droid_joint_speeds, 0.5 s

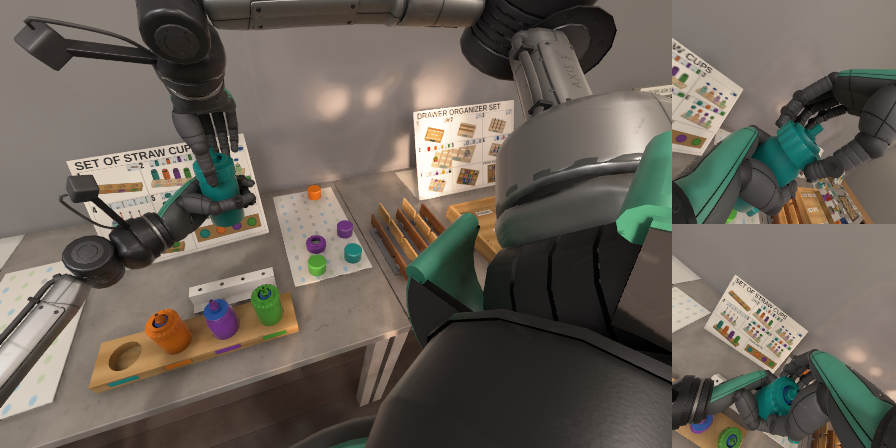R joints 127 53 -109 119 79 -84 86, 458 -175 391, -2 5 -100, 93 -36 -4, 52, tips 14 14 124, 21 79 126, 4 82 126, -13 76 122, -28 76 109. L joints 50 14 -61 85 114 -27 25, 439 -216 336, -48 -88 -5, -88 48 0, 10, tips 16 -26 122, 21 -58 124, 5 -44 119, -12 -51 121, -27 -64 108. Torso joints 388. Base. Head -44 42. Camera 66 -58 613, 52 -52 -68, -70 -72 1

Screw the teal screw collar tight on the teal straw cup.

[-0.04, -0.14, 0.02, -0.09, 0.03, -0.22, 0.35, 0.39, -0.003, -0.017, 0.000, 0.000, 0.012, 0.000, 0.000, 0.014, 0.003, -0.001, 0.011, 0.001, 0.000, 0.009, 0.000, 0.03, 0.03, -0.06, 0.05, -0.08, 0.11, 0.11, 1.00, 0.000, 0.000, 0.000, 0.000, 0.000, 0.000, 0.000, 0.000, 0.000, 0.000, -0.003, 0.002, -0.002, -0.001, -0.001, 0.000, 0.000, 0.000, 0.000, 0.00, 0.00]
